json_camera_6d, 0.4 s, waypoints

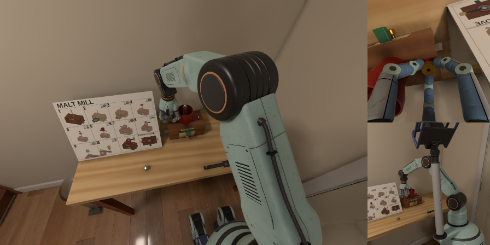R -70 -18 722, 0 63 78, -84 -42 34, 19, tips 0 -18 146, 17 7 146, -14 8 145. Base. Camera 1458, 0 -63 -77
{"arm": {"position": [-0.070, -0.018, 0.722], "rotation": [-0.536, 0.654, -0.534, -0.844, -0.417, 0.337], "gripper": 0.019, "thumb": [0.000, -0.018, 0.146], "index": [0.017, 0.007, 0.146], "middle": [-0.014, 0.008, 0.145]}, "base": [0.000, 0.000, 0.000]}

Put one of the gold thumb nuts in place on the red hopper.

{"arm": {"position": [-0.069, -0.016, 0.725], "rotation": [-0.920, 0.306, -0.245, -0.392, -0.715, 0.578], "gripper": 0.005, "thumb": [0.000, -0.007, 0.141], "index": [0.001, 0.001, 0.138], "middle": [-0.002, 0.000, 0.138]}, "base": [0.000, 0.000, 0.000]}
